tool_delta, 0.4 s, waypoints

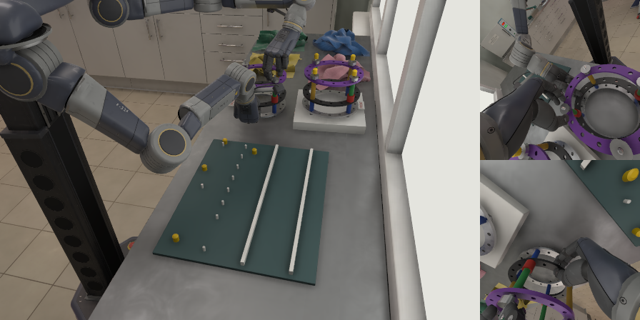R 27 588 1034, 19 31 93, -6 95 -30, 0, tips 15 39 123, 23 54 125, 6 53 126, -10 43 56, -22 42 51. L 88 491 1053, 0 100 0, 67 0 74, 27, tips 14 -25 125, 24 -67 126, 6 -67 126, -10 -42 60, -22 -41 54. Base. Camera 641, -3 62 79, 100 4 0

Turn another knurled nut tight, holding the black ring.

R500500500500500500500t501525489i499491497m498476482r500499500l500500500 L501501499500500406509t501504500i500495500m500495500r500502504l500500503 B500500500
